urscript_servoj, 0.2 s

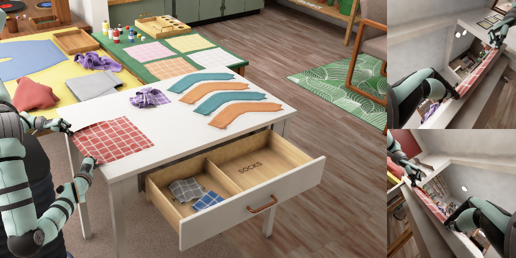R joints -6 41 -41 118 13 7 6, 339 -72 856, 51 57 -64, 43 48 77, 0, tips 6 37 104, 15 37 104, 6 38 53. L joints -21 43 -23 119 -4 16 20, 337 182 856, 62 -45 -64, -52 38 -77, 0, tips 6 -42 103, 16 -32 101, 5 -40 55. Torso joints 288. Base. Camera -34 -1321 1853, 46 70 -55, 84 -54 2
servoj([-0.0970, 0.7166, -0.7196, 2.0523, 0.2248, 0.1244, 0.0973]) # right
rq_move(255) # right
set_thumb([0.006, 0.037, 0.104]) # right
set_index([0.015, 0.037, 0.104]) # right
set_middle([0.006, 0.038, 0.053]) # right
servoj([-0.3735, 0.7465, -0.4076, 2.0683, -0.0632, 0.2754, 0.3451]) # left
rq_move(255) # left
set_thumb([0.006, -0.042, 0.103]) # left
set_index([0.016, -0.032, 0.101]) # left
set_middle([0.005, -0.040, 0.055]) # left
set_torso([0.288])
set_base([0.000, 0.000, 0.0000])

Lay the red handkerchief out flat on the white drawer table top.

set_thumb([0.015, 0.055, 0.097]) # right
set_index([0.018, 0.023, 0.096]) # right
set_thumb([0.014, -0.057, 0.097]) # left
set_index([0.018, -0.023, 0.096]) # left
set_middle([0.005, -0.039, 0.053]) # left
